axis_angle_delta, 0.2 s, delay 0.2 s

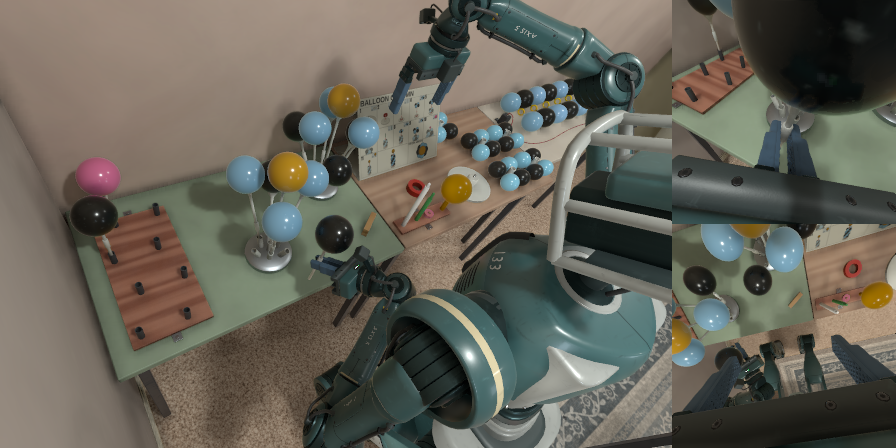R 477 -54 469, 0 0 -100, 0 -100 0, 110. L 373 167 131, 80 39 -45, 36 -92 -15, 10. Base. Camera 43 534 908, 41 -47 -78, -51 -83 23

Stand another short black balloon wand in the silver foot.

right position: 0.0 0.0 0.0
left position: 1.8 -2.2 0.3; rotation: 0.02 0.01 -1.00 4.9; gripper: 0.6
base: 0.0 0.0 0.0
